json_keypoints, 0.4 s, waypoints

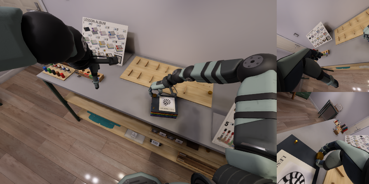R 553 -210 871, -1 1 -100, 52 85 1, 19, tips 13 24 104, 20 57 105, 5 55 105, -9 36 47. L 476 60 1152, 0 0 -100, -100 0 0, 81, tips 13 10 103, 18 -89 104, 3 -89 105, -11 -90 102. Base. Camera 129 -17 1457, 62 -13 -77, -21 -98 0
{"right": {"points": [553.7, -211.2, 990.9, 542.4, -226.1, 870.8, 562.7, -193.1, 871.0], "thumb": [12.5, 24.4, 104.1], "index": [20.3, 56.9, 105.0], "middle": [5.3, 54.7, 104.5], "ring": [-8.6, 36.3, 47.0]}, "left": {"points": [475.8, 60.2, 1272.2, 425.3, 60.4, 1152.3, 525.9, 60.4, 1152.1], "thumb": [12.6, 10.3, 103.3], "index": [17.7, -89.0, 104.3], "middle": [3.4, -89.5, 105.3], "ring": [-10.6, -90.1, 102.1]}, "base": [0.0, 0.0, 0.000]}

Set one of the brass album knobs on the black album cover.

{"right": {"points": [553.2, -211.0, 990.4, 542.7, -216.7, 870.4, 561.7, -202.7, 870.4], "thumb": [15.2, 39.3, 99.2], "index": [18.6, 48.4, 102.9], "middle": [5.3, 50.7, 102.5], "ring": [-8.6, 35.4, 46.8]}, "left": {"points": [475.8, 60.4, 1272.7, 425.4, 60.5, 1152.8, 526.0, 60.5, 1152.7]}, "base": [0.4, 0.5, 0.000]}
